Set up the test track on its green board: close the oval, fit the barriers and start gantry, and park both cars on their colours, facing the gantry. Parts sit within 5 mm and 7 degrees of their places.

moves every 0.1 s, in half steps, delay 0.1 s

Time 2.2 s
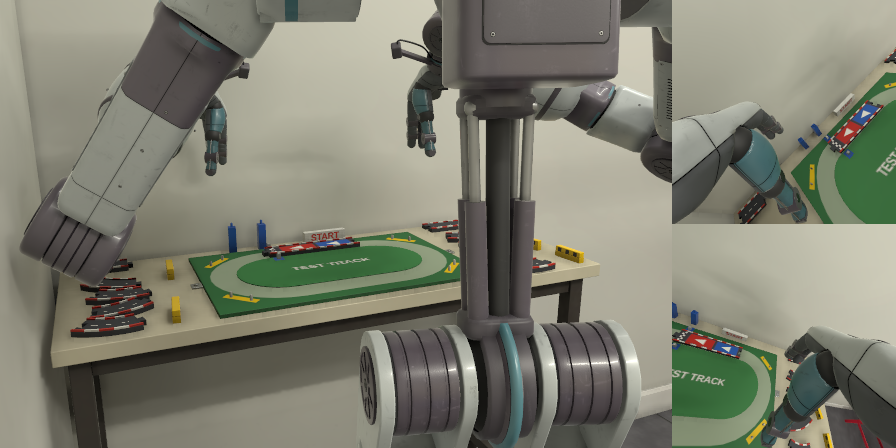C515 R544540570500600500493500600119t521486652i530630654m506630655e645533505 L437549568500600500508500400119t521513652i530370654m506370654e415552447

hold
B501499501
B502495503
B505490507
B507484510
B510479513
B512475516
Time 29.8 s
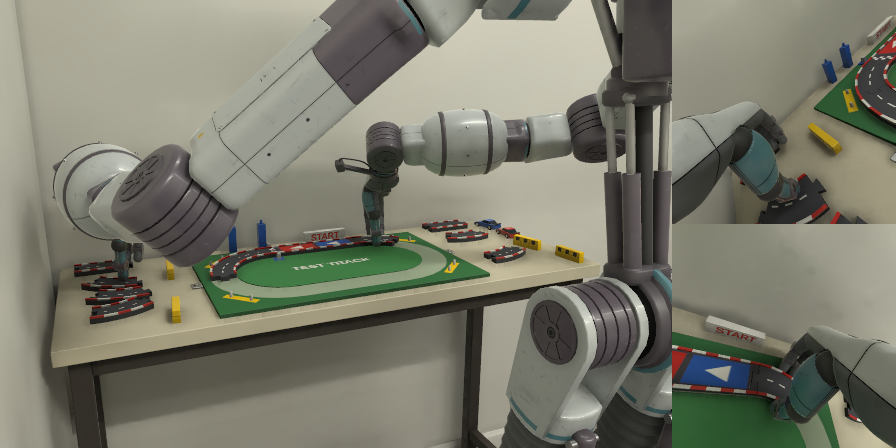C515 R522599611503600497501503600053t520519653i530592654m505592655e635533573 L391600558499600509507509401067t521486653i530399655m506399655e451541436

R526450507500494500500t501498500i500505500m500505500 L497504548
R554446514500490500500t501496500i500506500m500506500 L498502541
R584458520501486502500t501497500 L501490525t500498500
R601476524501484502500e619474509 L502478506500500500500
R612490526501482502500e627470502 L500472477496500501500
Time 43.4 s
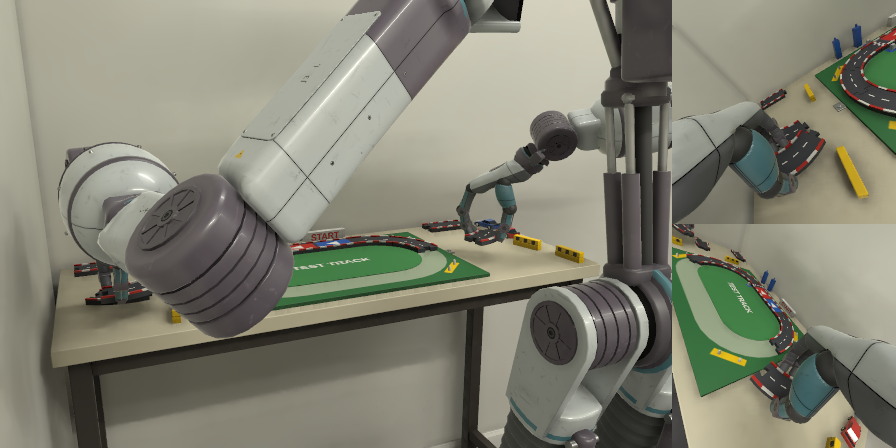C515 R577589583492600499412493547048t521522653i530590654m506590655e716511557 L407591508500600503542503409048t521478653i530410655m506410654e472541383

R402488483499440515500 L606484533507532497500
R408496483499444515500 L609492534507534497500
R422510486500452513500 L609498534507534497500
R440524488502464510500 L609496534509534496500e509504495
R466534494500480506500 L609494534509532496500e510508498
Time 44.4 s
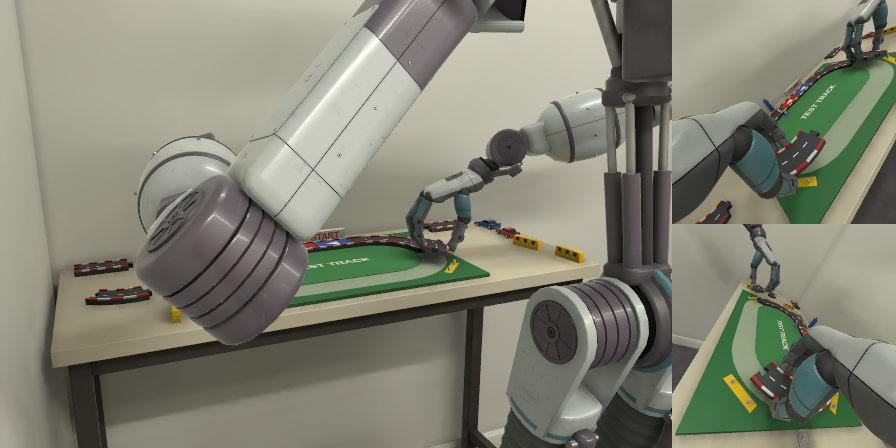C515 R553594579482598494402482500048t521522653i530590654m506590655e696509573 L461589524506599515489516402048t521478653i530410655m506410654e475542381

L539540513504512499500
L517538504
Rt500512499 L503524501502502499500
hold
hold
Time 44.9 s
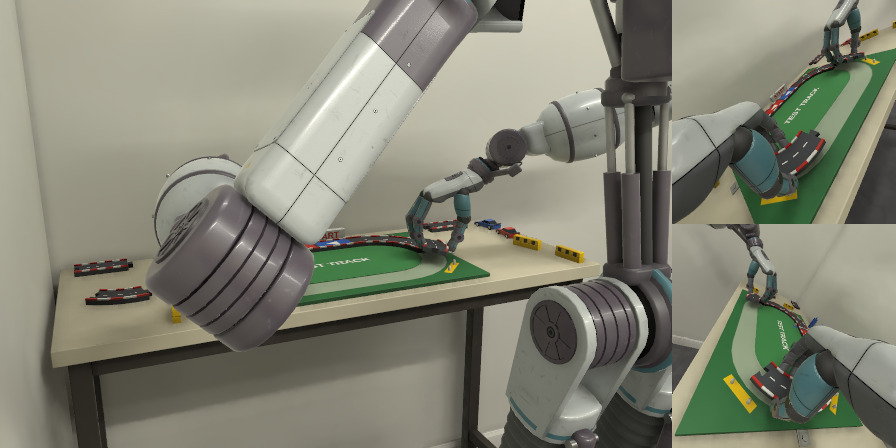C515 R553594579482598494402482500048t521522653i530590654m506590655e696509573 L466596526507598517483518403048t521478653i530410655m506410654e476544382

hold
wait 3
R501504502499498498500 L499506498497506499500
R501510502499496498500 L499510498497512499500t502488498i500508499
R499512503499496498500 L498512501497510499500
R499512503 L498512501
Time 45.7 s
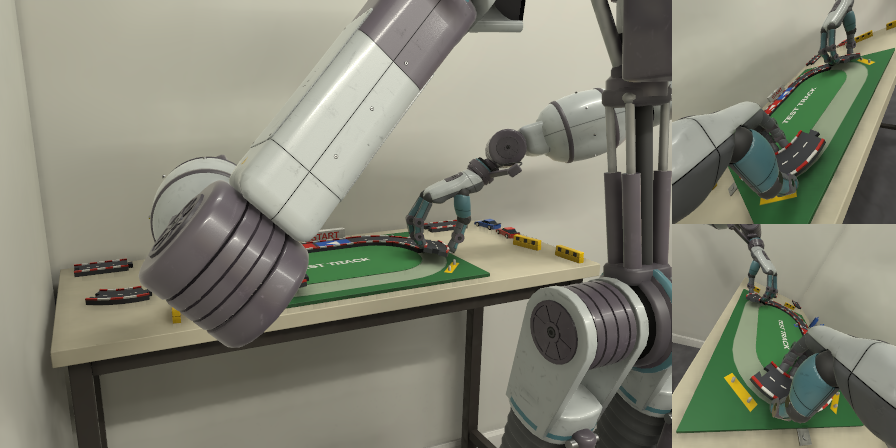C515 R554595579483598493401483499048t521522653i530590654m506590655e695509573 L466597526508598515478517404048t522478653i530410655m506410654e473542383

R502506506500498500500 L499508503
R506504504500498500500 L500504504500502500500
R506500504501498497500 L501500508498502501500
R504502505502498495500 L501502508496500501500e498506511
R501504504502500495500 L501504508494500502500e497508516
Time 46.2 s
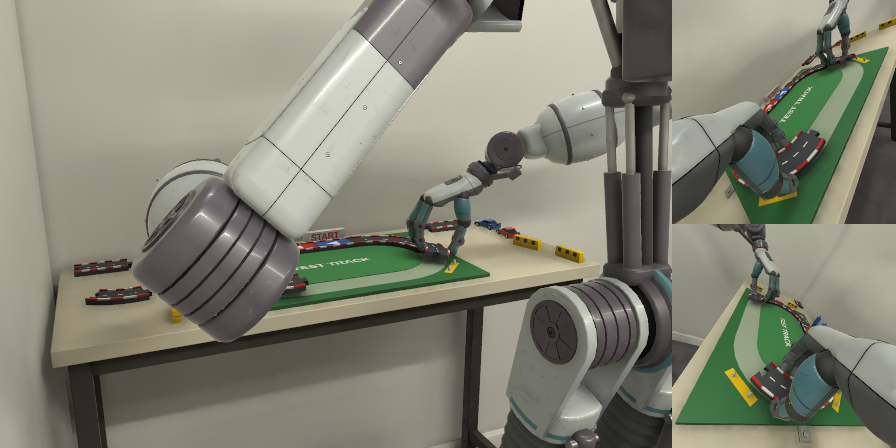C515 R554597580485599493401484497048t521522653i530590654m506590655e694508574 L466598527508599514477516404048t522478653i530410655m506410654e472543385

R500506500504500492500 L502504506493500503500
R499506496505500490500 L501504504489500504500
R497504497505502490500e483496511 L501504504489498506500
R495506498504504488500 L501506504489498506500
R492508496504504488500 L503508501489498504500
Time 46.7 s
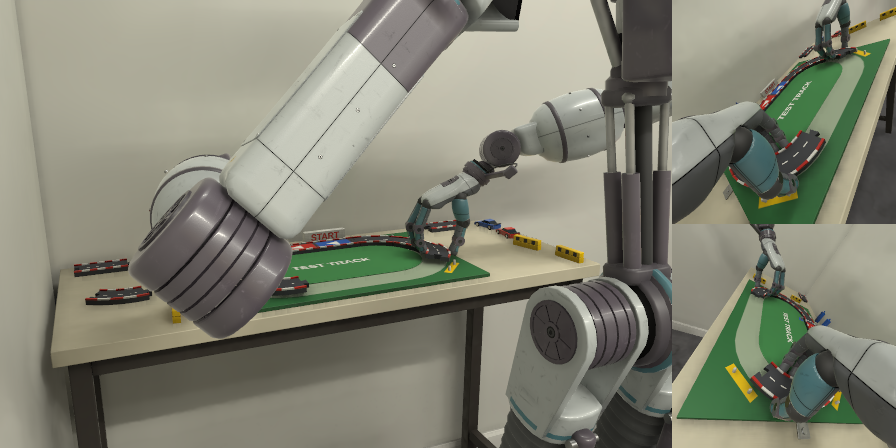C515 R554598580492600496400492498048t521522653i530590654m506590655e691508576 L466600528505600506477507403048t522478653i530410655m506410654e470544389

R490506497505502492500 L500504500
R492506496503504497500 L498502501497498497500
R494504496502502499500 L498502501t500488498
hold
hold
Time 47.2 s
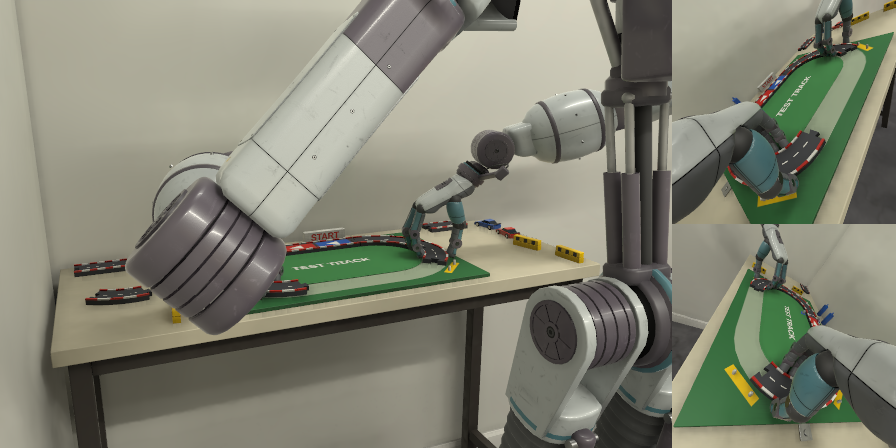C515 R553599579497600499400497500048t521521653i530590654m506590655e688510576 L466601528505600502478503402048t522478653i530410655m506410654e469544391

hold
hold
R500500500t500507499i500496499m500498499 Lt500494499i500504499m500502499
Rt501500500i500499500m500499500 Lt501500500i500500501m500501500
Rt500499500i500501500m500501500 L500500500t500501500i500499500m500499500
Li500499500
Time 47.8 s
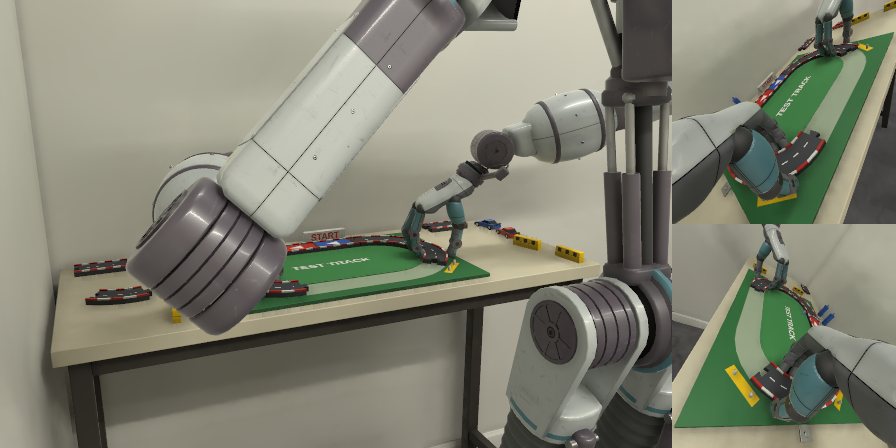C515 R553599579497600499400497500050t521520654i530590654m506590655e688510576 L466601528505600502479503402050t522480653i530410655m506410654e469544391

Rt499500500i500501500m500502500 Li500498500m500498500
R500496500t500499500i500501500 L498498501t500501500
R500484500t500495500i500506500m500506500 L498482501t500505500i500494500m500494501
R501466504500502500500t500499500i500503500m500504500 L494464502t500501500i500496499m500496500
R508452522500514500500t500497500i500505500m500505500 L474450510500496500500t500503500i500495499m500495500
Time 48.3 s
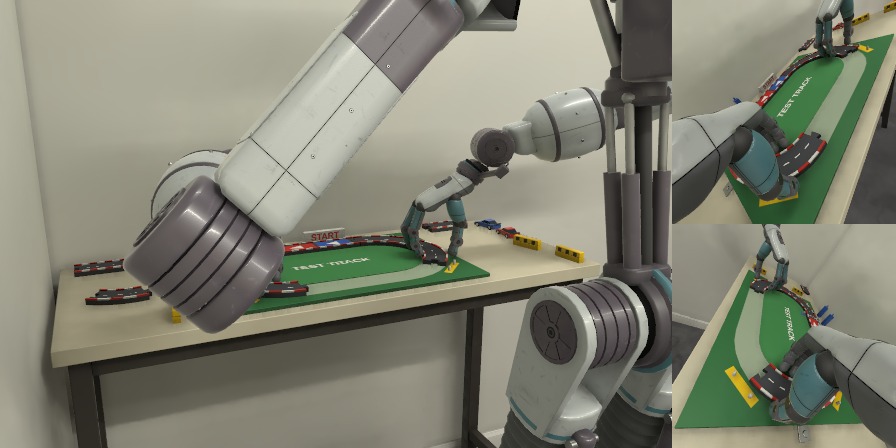C515 R553596579497600499400497500059t521517654i530595655m506596655e689509576 L465597528505600502479503402059t522483653i530404655m506405654e468542391

R517448545497526499500t500497500i500506500m500506500 L447448518497490499500t500504500i500494500m500494500
R527460573497540497500t500498500m500505500 L419460528496484500500t500503500
R531474589497550497500 L402478535496480500500t500501500
R537490599496556495500 L392492536496478500500e475502548
R535492600496556495500 L391494534496478501500e477502551
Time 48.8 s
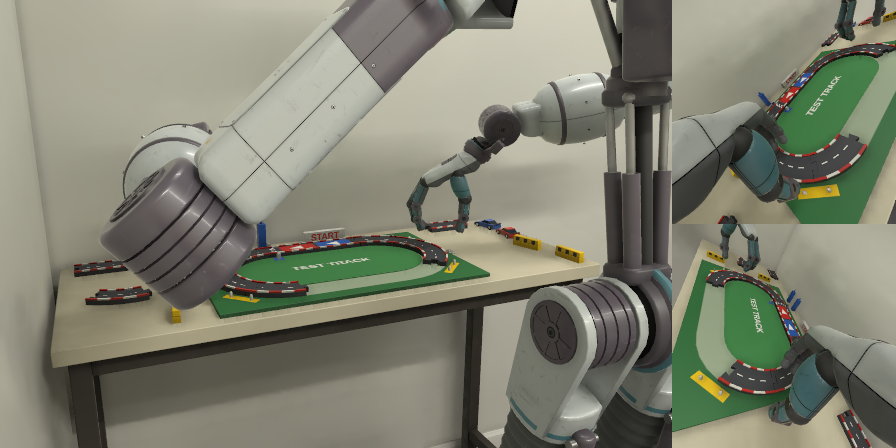C515 R560587597498600497406499535066t521515654i530601655m506601655e696507574 L445589535505600500492500400067t522486653i530399655m506399654e460540399

R538494601498556494500 L394496535496478501500e475500554
R538494601500558494500 L392494536495480504500e473496555
R538496601500558494500 L394496535495480504500
R535496600500556494500t501500500e487506505 L392496536497478503500
R536502597500554494500e482506509 L392496536497478503500
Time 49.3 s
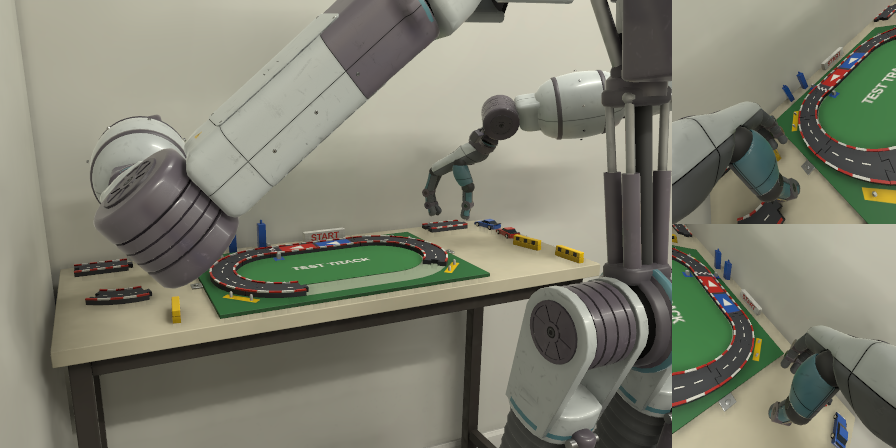C515 R569585622501600494434505575066t521515654i530601655m506601655e696508573 L418588544505600497511496401067t522486653i530399655m506399654e454539414

R534508590502552493500e476510509 L392496536497478503500
R527524573502544493500e472516506 L392496536495478504500
R519532557502532495500 L394496535495480504500
R512540532501518497500 L396500535497480503500
R504536511 L399508533498480505500
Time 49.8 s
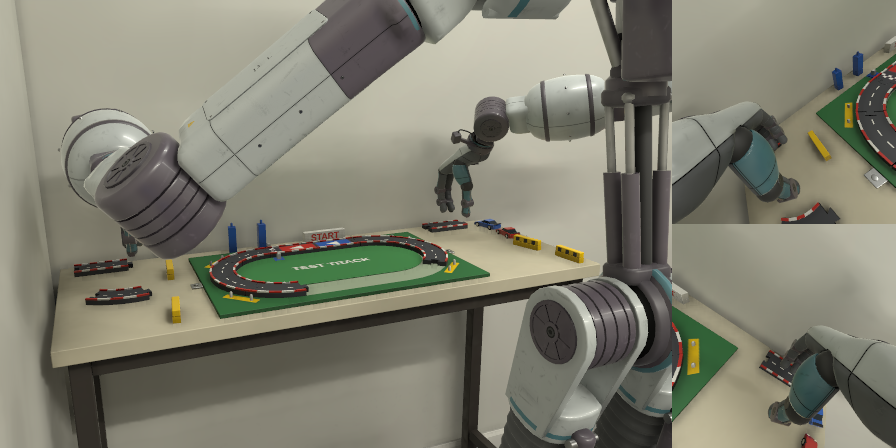C515 R576591639502600493463507593066t521515654i530601655m506601655e690512574 L390587553505600494529492404067t522486653i530399655m506399654e448536432

R501522502502502499500 L415520530498482505500
L436532522498486505500
L466542513
L485538506
L498524501
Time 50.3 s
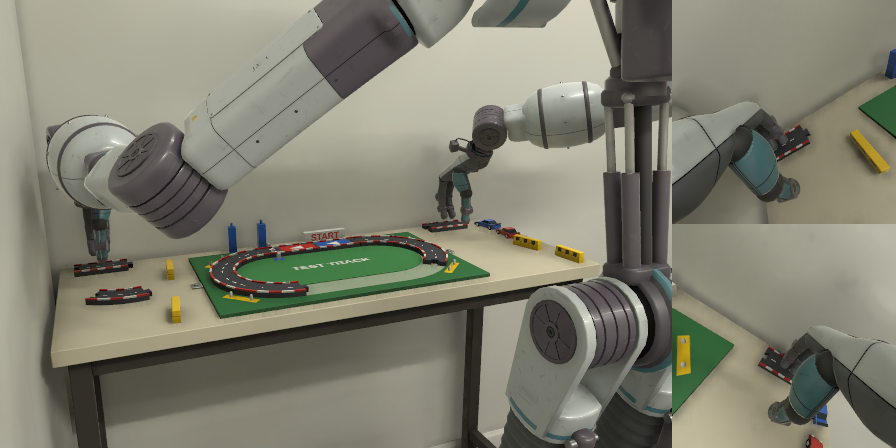C515 R576594639503600494464507593066t522515654i530601655m506601655e689513574 L376594557504600492538491408067t522486653i530399655m506399654e447536445

hold
hold
hold
hold
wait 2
R499510498 L498510501
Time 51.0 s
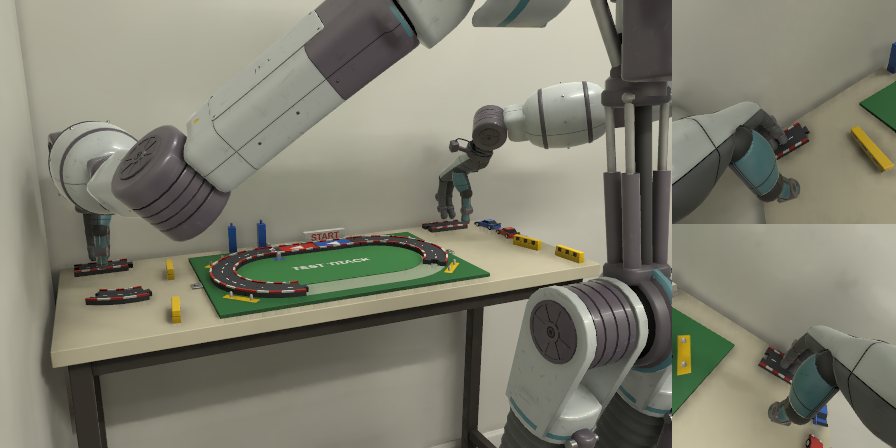C515 R576594639503600494464507593066t522515654i530601655m506601655e689513574 L376595557503600492538492408067t522486653i530399655m506399654e447536445

R499520498 L496522501500498500500
R499528498 L496528501
R499522498 L499522498
R505512485 L505510485
R512504470 L512506470
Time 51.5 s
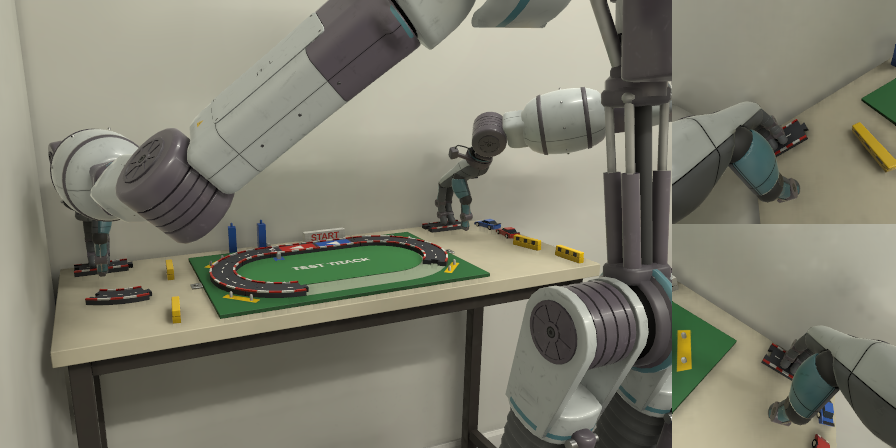C515 R576598639503600494464507593066t522515654i530601654m506601655e689515573 L376600557503600493539492408067t522486653i530398655m506399654e449537445

R520504456 L517506455i499501500
R520504452e529496487 L520504450
R519504454 L519504453i500503499
R515500460m500499500 L517502460
R509490478 L511490477
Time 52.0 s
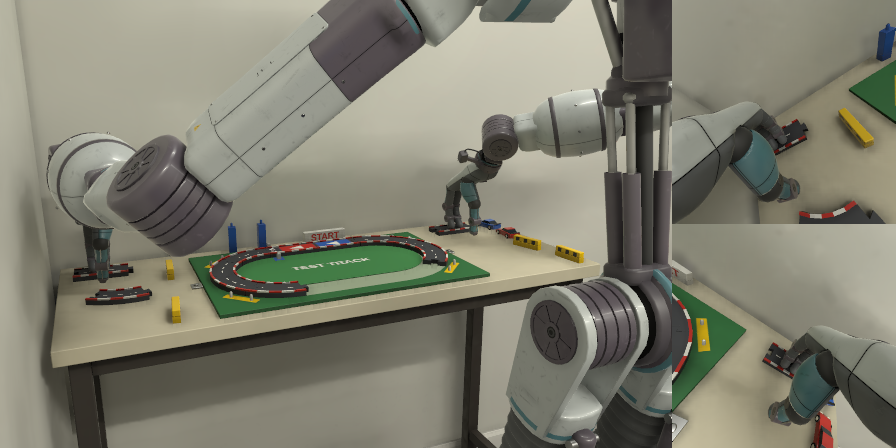C515 R580598628502600495464506593067t522515654i530602654m506602655e696515569 L380600547502600493539493408067t522486653i530399654m506399654e450538431

R502478495i499499500 L502478495
R489470523503500501500 L490470525503500501500i500499501
R483476545507500502500 L480478544507500502500
R478490555510500503500 L478490555510500503500
R476496556510500503500i501500500e473500514 L478498555508500505500
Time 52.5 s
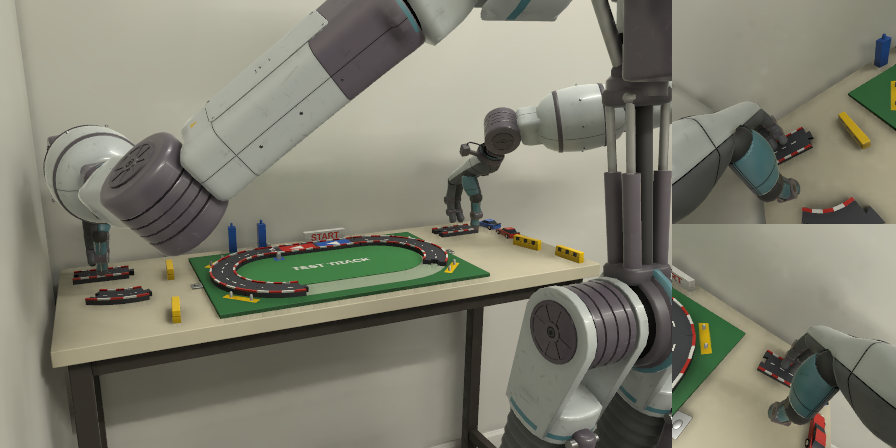C515 R579593632502600497464503593066t522515654i529601654m506601655e694514571 L379595551502600496539496408067t522486653i530399655m506399654e449537436

R484504542508500504500 L484504542506500504500
R489504528 L490506525505500502500
R499508509 L497506510
hold
R499500498
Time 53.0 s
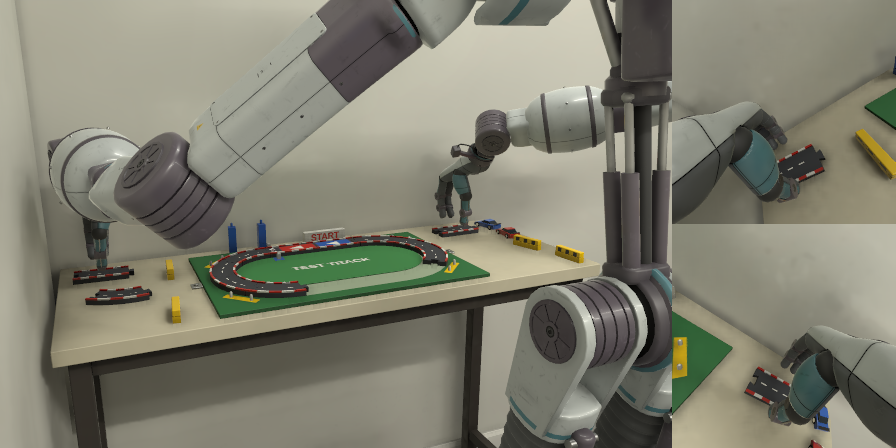C515 R575594640500600501464499593066t522515654i530601655m506601655e691514572 L375596559500600500539500408067t522486653i530399655m506399654e449538442

R499502498
hold
L500502500
hold
hold
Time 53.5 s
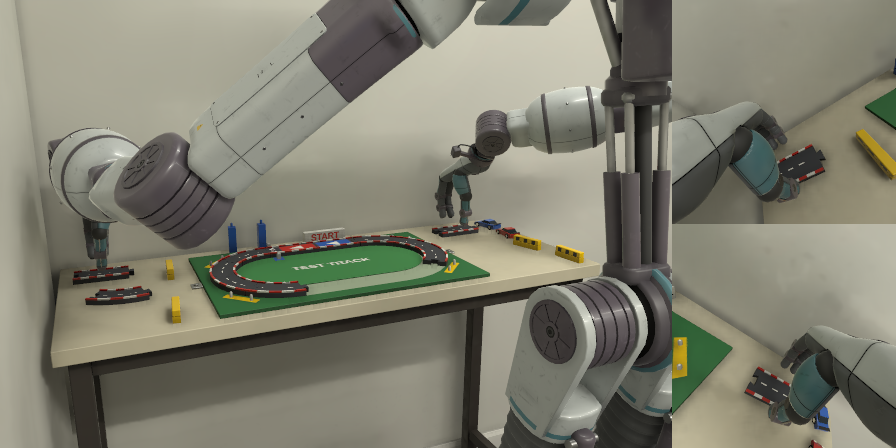C515 R575594640500600502464498593066t522515654i530601655m506601655e691515572 L375596559499600500539500408067t522486653i530399655m506399654e449538442

L499510498500504500500
L499520496500508500500
L500528496500508500500
L501526497501506502500
L499526498
